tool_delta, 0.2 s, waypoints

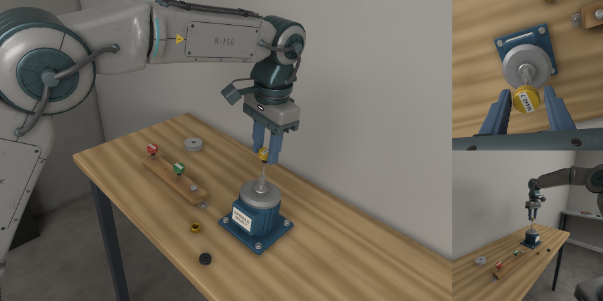R 99 367 552, 2 100 1, -54 0 84, 38. Base. Camera 1437, 3 55 83, 100 -5 0

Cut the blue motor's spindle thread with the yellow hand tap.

R500499501500500559500 B500500500
